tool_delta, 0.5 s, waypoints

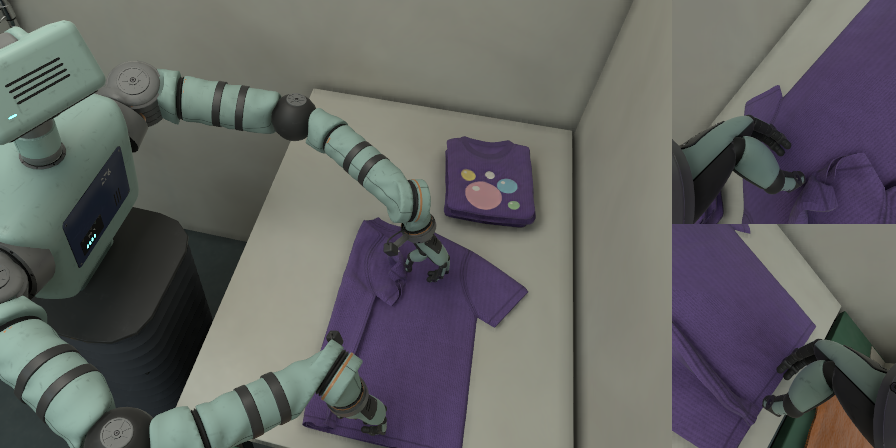R 33 969 339, -31 95 8, 92 32 -24, 33, tips 13 16 104, 18 62 105, 3 63 105. L 173 970 637, -25 96 7, -94 -26 23, 33, tips 12 -17 104, 18 -62 105, 4 -62 105. Base. Camera 1018, 0 79 62, 100 0 0

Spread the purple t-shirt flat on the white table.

R501506479488500500501t500500500i500500500m500500500 L500495480510500500501t500500500i500500500m500500500 B500500500
